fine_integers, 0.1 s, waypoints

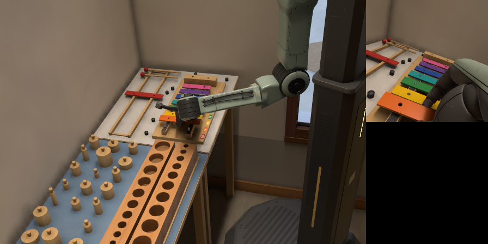R 435 134 796, 40 -6 -91, 35 -91 21, 11, tips 20 35 148, 21 77 150, 8 54 76, -13 51 67. Base. Camera -510 1148 1814, 54 -59 -60, -77 -63 -8
43548,13446,79584,28834,5904,5843,1132,1961,3511,14820,2091,7701,14987,805,5405,7580,-1345,5134,6746,0,0,0

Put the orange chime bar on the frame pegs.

43548,13446,78984,28706,6013,5756,0,2045,4625,14545,2238,6642,14713,802,5331,7641,-1342,5138,6738,57,0,-1
